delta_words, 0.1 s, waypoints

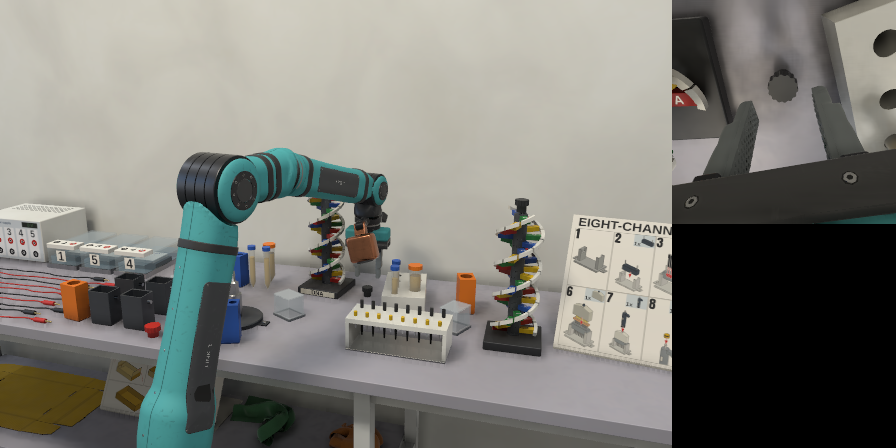R 79 522 1515, 0 100 0, 96 0 -28, 45. Base. Camera 590, 0 25 97, 100 1 0

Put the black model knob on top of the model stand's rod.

R left 1 down 13 away 1 tipaway 0 B500500500
